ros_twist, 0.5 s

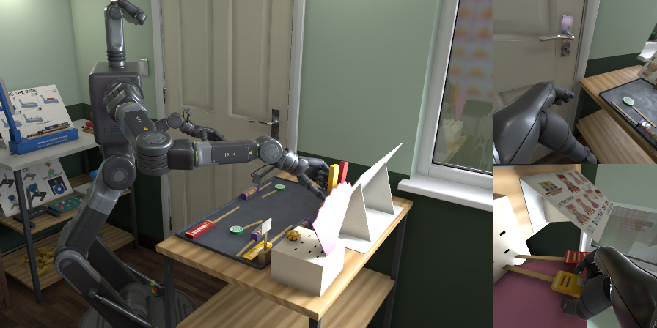R 564 -594 256, 55 -62 -56, 69 71 -11, 29, tips 15 16 125, 15 77 125, 7 43 74, -10 40 66, -22 39 60. L 381 223 140, 41 -58 -71, -87 -49 -10, 96, tips 15 12 123, 21 -106 124, 4 -106 125, -13 -107 122, -28 -104 102. Base. Camera 60 -1696 789, 22 91 -35, 97 -23 2

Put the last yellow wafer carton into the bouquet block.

right_twist: {linear: {x: -0.047, y: 0.068, z: 0.018}, angular: {x: 0.16, y: -0.03, z: -0.14}}
right_gripper: {position: 0.032}
right_thumb: {thumb_x: 0.000, thumb_y: -0.004, thumb_z: 0.000}
right_index: {index_x: 0.000, index_y: 0.006, index_z: 0.000}
right_middle: {middle_x: 0.000, middle_y: 0.000, middle_z: 0.000}
right_ring: {ring_x: 0.000, ring_y: 0.000, ring_z: 0.000}
right_little: {little_x: 0.000, little_y: 0.000, little_z: 0.000}
left_twist: {linear: {x: 0.000, y: 0.000, z: 0.000}, angular: {x: 0.00, y: 0.00, z: 0.00}}
left_gripper: {position: 0.096}
left_thumb: {thumb_x: 0.000, thumb_y: 0.000, thumb_z: 0.000}
left_index: {index_x: 0.000, index_y: 0.000, index_z: 0.000}
left_middle: {middle_x: 0.000, middle_y: 0.000, middle_z: 0.000}
left_ring: {ring_x: 0.000, ring_y: 0.000, ring_z: 0.000}
left_little: {little_x: 0.000, little_y: 0.000, little_z: 0.000}
cmd_vel: {linear: {x: 0.000, y: 0.000}, angular: {z: 0.000}}
